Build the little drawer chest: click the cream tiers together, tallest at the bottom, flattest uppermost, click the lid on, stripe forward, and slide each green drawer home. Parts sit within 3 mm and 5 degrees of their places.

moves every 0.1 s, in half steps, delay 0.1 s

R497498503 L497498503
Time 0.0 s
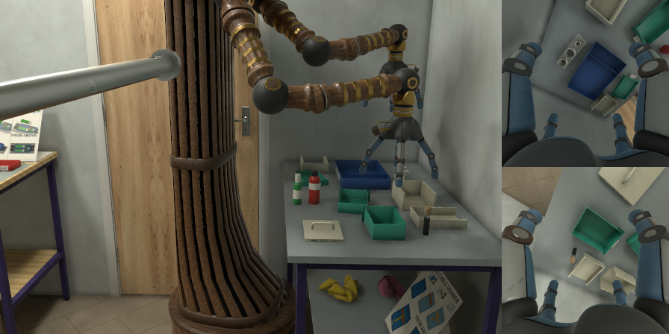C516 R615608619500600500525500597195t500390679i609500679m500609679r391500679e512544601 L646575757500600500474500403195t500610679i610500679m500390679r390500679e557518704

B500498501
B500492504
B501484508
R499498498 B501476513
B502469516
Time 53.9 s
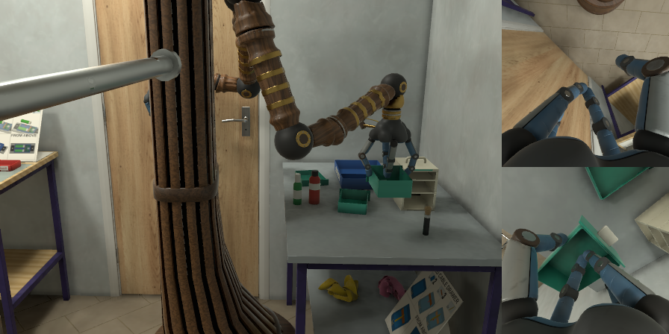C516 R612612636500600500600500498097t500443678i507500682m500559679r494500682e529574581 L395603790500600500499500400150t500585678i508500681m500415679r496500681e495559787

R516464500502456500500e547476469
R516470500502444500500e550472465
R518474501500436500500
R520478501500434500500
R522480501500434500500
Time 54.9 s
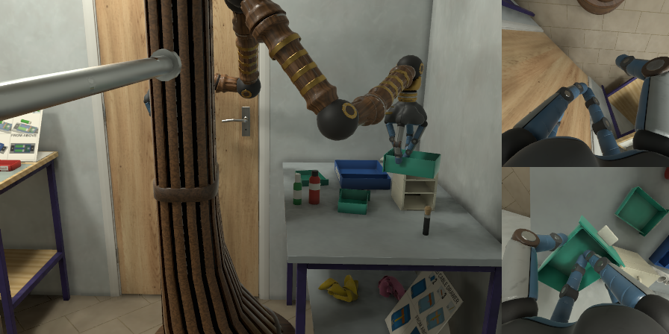C516 R625599638501600500544500590097t500443678i507500682m500559679r494500682e555556564 L395603790500600500499500400150t500585678i508500681m500415679r496500681e495559787

R529494501500434498500
R529496501502434500500
R528496503502434500500
R530498503502434499500
R531500501500434498500
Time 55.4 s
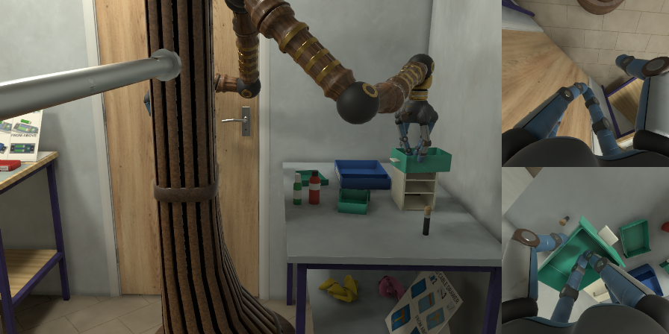C516 R633598640500600501482500598097t500443678i507500682m500559679r494500682e567544559 L395603790500600500499500400150t500585678i508500681m500415679r496500681e495559787

R529502501500434498500
R528504503502434499500
R526506502502434499500e532460498
R526508502500434498500
R526510502500434498500
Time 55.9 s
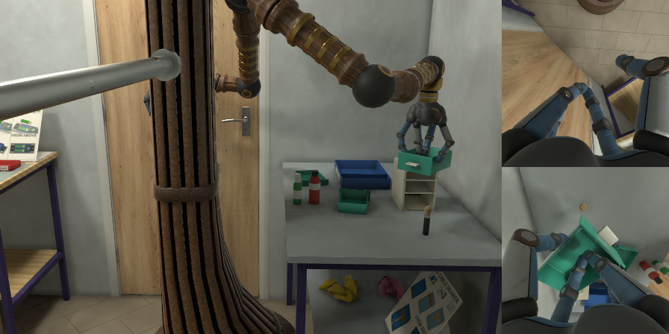C516 R642600641500600501427499568097t500443678i507500682m500559679r494500682e576534558 L395603790500600500499500400150t500585678i508500681m500415679r496500681e495559787

R524512502502436499500
R522516501502438500500
R520518501500444500500
R518522501500454498500
R516530500502468499500
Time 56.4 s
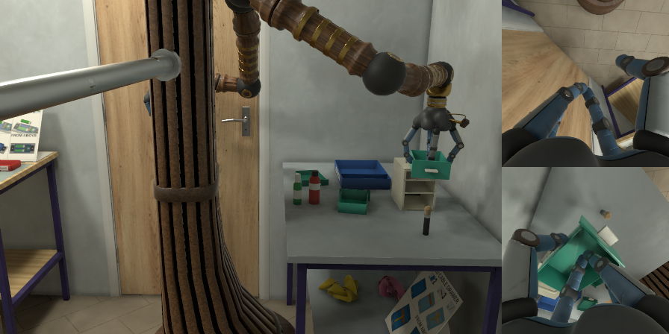C516 R648605642499600501402499521097t500443678i507500682m500559679r494500682e583526561 L395603790500600500499500400150t500585678i508500681m500415679r496500681e495559787

R515542500500480498500
R513568499
R508592500500498498500e494528532
R502608500e491534535
R498610501e488538540
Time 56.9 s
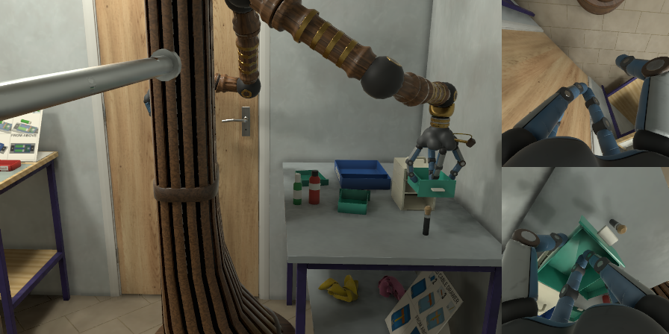C516 R653624642499600501400499503097t500443678i507500682m500559679r494500682e583529567 L395603790500600500499500400150t500585678i508500681m500415679r496500681e495559787

R498598501e488534540
R498580501e491526537
R498556501t500535487i446500453m499448477r553500453e493518529
R497536503
R498516501
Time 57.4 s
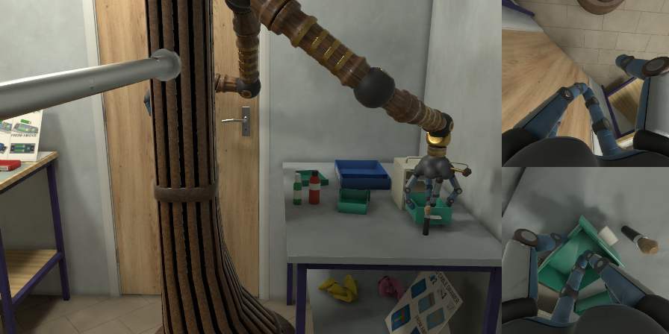C516 R653645643499600501400499503097t500443678i507500682m500559679r494500682e581537578 L395603790500600500499500400150t500585678i508500681m500415679r496500681e495559787

hold
hold
hold
R498500501
R496500507
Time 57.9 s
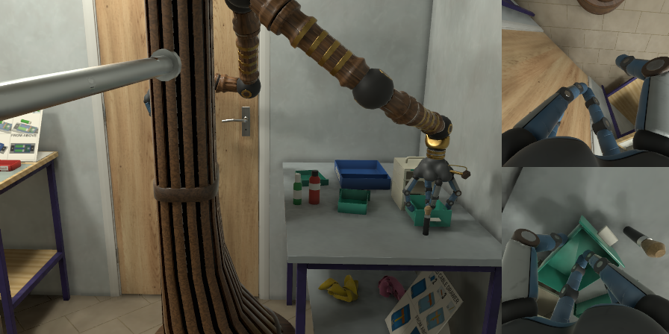C516 R653648644500600501400499504097t500443678i506500682m500559679r494500682e581538579 L395603790500600500499500400150t500585678i508500681m500415679r496500681e495559787

R498500510500498498500
R499498512
R499498514500500500500
R498498516
R498498518
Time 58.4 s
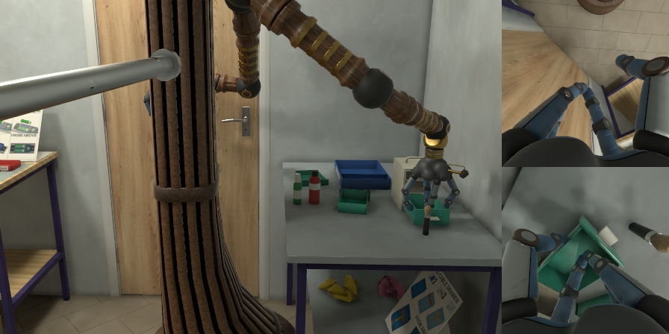C516 R653648647500600501400500503097t500443678i506500682m500559679r494500682e581538581 L395603790500600500499500400150t500585678i508500681m500415679r496500681e495559787

R499498518
R499498520502500499500
R499500520
R499502520504500499500
R498500518
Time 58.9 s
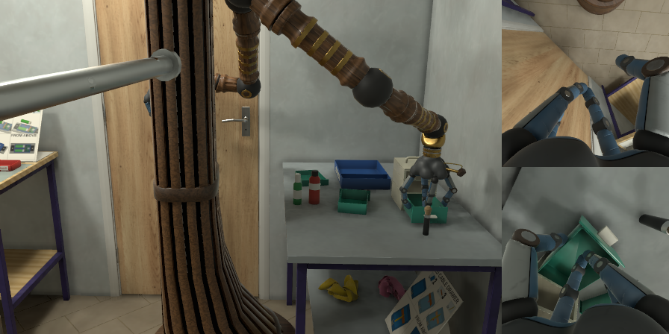C516 R653648653500600502400500503097t500443678i506500682m499559679r494500682e582538586 L395603790500600500499500400150t500585678i508500681m500415679r496500681e495559787

R498500510
R500498502
hold
Rm501448476
hold
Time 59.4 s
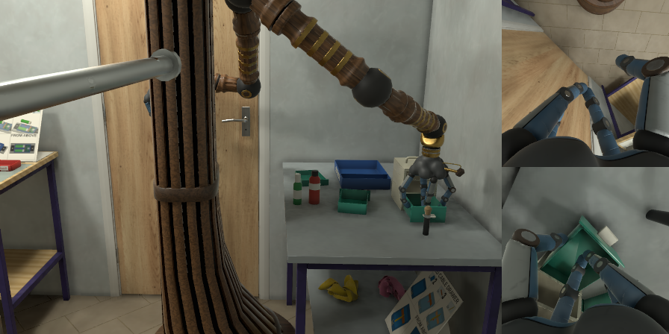C516 R653649656500600503400500503097t500443678i506500682m499559679r494500682e582538588 L395603790500600500499500400150t500585678i508500681m500415679r496500681e495559787

hold
Rt500481500m499507500
Rt500470499m499520501
Rt500467499m498520501
Rt500483499m499520500
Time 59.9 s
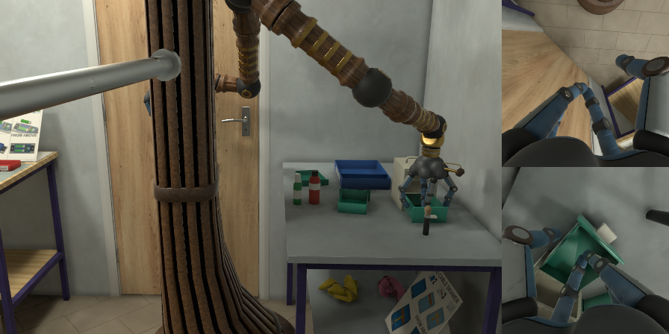C516 R653649656500600504400500503128t500421678i506500682m500569679r494500682e582538588 L395603790500600500499500400150t500585678i508500681m500415679r496500681e495559787

Rt500505501m500505499
Rt500513501m501498499
Rt500512501m501495500
hold
hold
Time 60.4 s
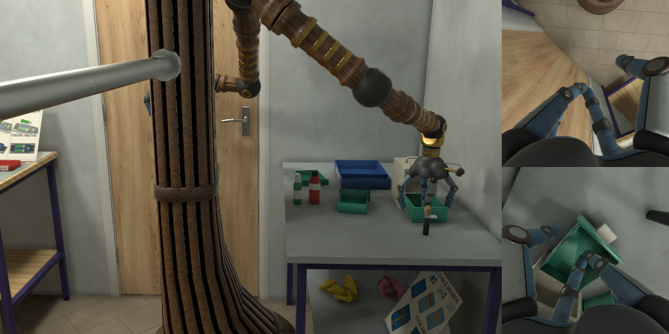C516 R653649656500600504400500503133t500424679i506500682m500576679r494500682e582538588 L395603790500600500499500400150t500585678i508500681m500415679r496500681e495559787

hold
R499478498
R497458495502500500500
R499450481506500501500e502486457
R496456466510500500500e492492440
R496472441518500501500e470508420
